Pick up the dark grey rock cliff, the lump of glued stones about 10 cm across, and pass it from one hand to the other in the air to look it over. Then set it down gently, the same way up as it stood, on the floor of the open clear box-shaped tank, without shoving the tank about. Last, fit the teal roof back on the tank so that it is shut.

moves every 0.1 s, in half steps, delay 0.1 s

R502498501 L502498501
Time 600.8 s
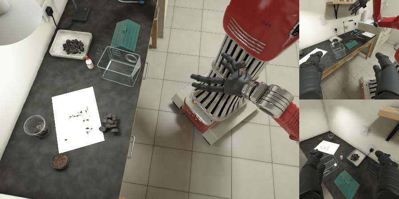C565 R466655472426550455444491582126t518426647i518574647m482574647r482426647e520691546 L551674359441540570578506563126t518574647i518426647m482426647r482574647e646705311

R500500497t500504500i500496500m500496500r500504500 L496500499500498500500t500496500i500504500m500504500r500496500
R496504489500498500500t500507500i500493500m500493500r500507500 L484506497500496500500t500493500i500508500m500508500r500492500
R489512476498494499500t500510500i500491500m500491500r500509500 L464518491500492497500t500490500i500510500m500510500r500490500
R481522464500492497500t500504501i500493502m500493502r500507502 L443528484500488497500t500494501i500505501m500505501r500495501
R474534450500490497500t500516503i500476504m500476504r500524504 L422538478500482497500t500486503i500522504m500522504r500478504
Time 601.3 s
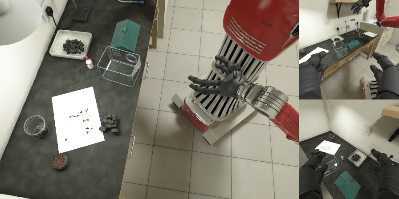C565 R464658467428551453441491580113t518435647i518564647m482564647r482436647e520691546 L544677357438541567574504567112t518564647i518436647m482436647r482564647e643706312

R471538440498488496500t500498499i500499499m500499499r500501499 L411544476500478497500t500502500i500501500m500501500r500499500
R469540436498486496500t500498498e485512477 L407548475498478496500t500502498i500499498m500499498r500501498
R468540435498484496500t500505500i500493499m500493499r500507499e479518465 L407548475498478496500t500503498i500496498m500496498r500504498
R469542434498484496500t500523501i500468499m500468499r500532499e477526458 L405548474498476496500t500484501i500523500m500523500r500477500
R467542432498486496500t500498499i500505499m500505499r500495499 L403548473500476497500t500499500i500498499m500498499r500502499
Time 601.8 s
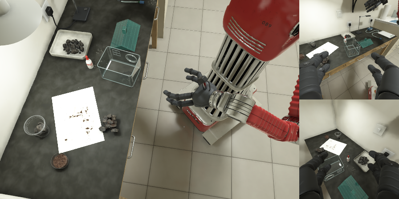C565 R456669451437554444432494573082t518448649i518546649m482546649r482454649e515693539 L520690350428544554561502579096t518558647i518446648m482446648r482554648e631708316

R467542432498486496500 L402548474500476497500
R468542435498486496500 L405546474498476496500
R469542434498486496500 L404548476498476496500
R468542435498486496500 L402548474498476496500
R470538439500486497500 L402550474498476496500
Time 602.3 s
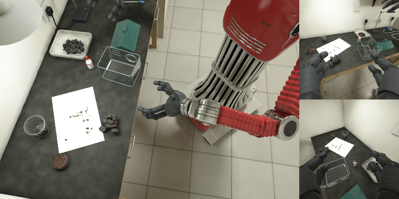C565 R447681433446556436423498564109t518438646i518562647m482562647r482438647e510700525 L494704343421547539544500590106t518561647i518439646m482439646r482561646e616708323

R475532449500488497500 L402546474500474497500
R482522462498492499500 L408544477500476497500
R491514477498496499500 L421538480498480499500
R496504489 L441528483498484499500
L462516490498488499500
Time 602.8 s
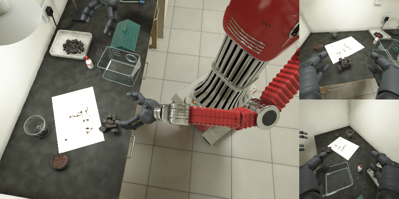C565 R443687423452556433419500558109t518438646i518563647m482563647r482437647e508703518 L472715337417550525528500596107t518561647i518439646m482439646r482561646e601705333

L481506495
hold
hold
hold
hold
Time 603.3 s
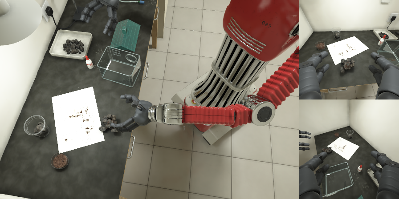C565 R443687423452556433419500559109t518438646i518563647m482563647r482437647e508703518 L470716336416550522525500597107t518561647i518439646m482439646r482561646e599704334

R502498501500498500500
hold
L502492501
hold
hold
